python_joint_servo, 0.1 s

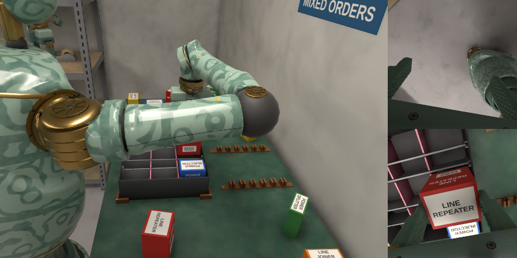R joints 110 45 -88 115 -120 115 -16, 462 -180 153, -1 0 -100, 75 -67 0, 69. L joints 32 134 -23 120 153 -85 32, 339 461 232, 0 0 -100, 0 -100 0, 110. Torso joints 228. Base. Camera -82 -654 558, 67 56 -49, 66 -75 5
right.servo_j([1.928, 0.783, -1.543, 2.010, -2.099, 2.013, -0.278])
right.gripper.move(0.069)
left.servo_j([0.556, 2.341, -0.408, 2.099, 2.662, -1.491, 0.564])
left.gripper.move(0.110)
torso.move(0.228)
base.move(0.000, 0.000, 0.000)

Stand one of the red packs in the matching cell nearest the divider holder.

right.servo_j([1.902, 0.784, -1.550, 2.016, -2.114, 1.990, -0.263])
right.gripper.move(0.064)
